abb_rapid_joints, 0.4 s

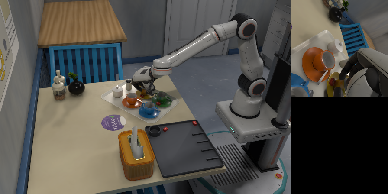R joints -1 17 102 -71 70 51, 616 -148 806, -25 -28 -93, 66 -75 5, 10, tips 24 44 155, 25 89 157, 9 61 105, -14 58 93, -31 56 84. Torso joints 299. Base. Camera 951 1082 1655, -22 -79 -57, -97 25 3
MoveAbsJ [-1.2,16.8,102.4,-71.3,70.1,50.9], vmax, fine, tool0;
g_MoveTo 10.0;
Set_thumb [24.2,44.1,154.6];
Set_index [24.7,89.4,156.5];
Set_middle [8.8,61.5,104.8];
Set_ring [-14.2,57.6,93.2];
Set_little [-30.6,55.6,83.7];
Set_torso [299.2];
Set_base [0.0,0.0,0.0];

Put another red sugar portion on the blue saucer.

MoveAbsJ [-0.7,1.0,119.1,-59.4,46.0,38.2], vmax, fine, tool0;
Set_thumb [24.4,44.7,154.6];
Set_index [24.4,88.8,156.2];
Set_middle [8.6,61.8,105.3];
Set_ring [-14.2,57.6,93.4];
Set_little [-30.1,55.7,84.7];
